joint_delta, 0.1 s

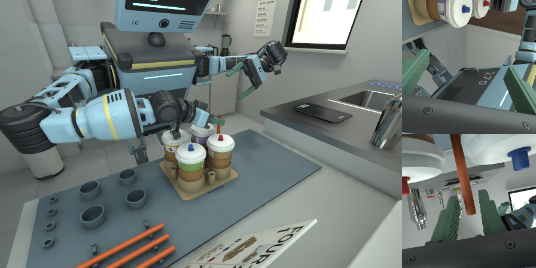R joints 108 36 -83 115 -83 29 -18, 452 60 189, 5 91 -41, -100 5 -1, 25. L joints 119 76 -76 119 -34 70 -158, 381 206 276, -16 -83 -54, -23 -50 84, 97. Torso joints 379. Base. Camera 883 -322 446, -71 51 -48, 58 82 1

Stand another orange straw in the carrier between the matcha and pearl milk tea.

L500500500500500500500499 B500500500
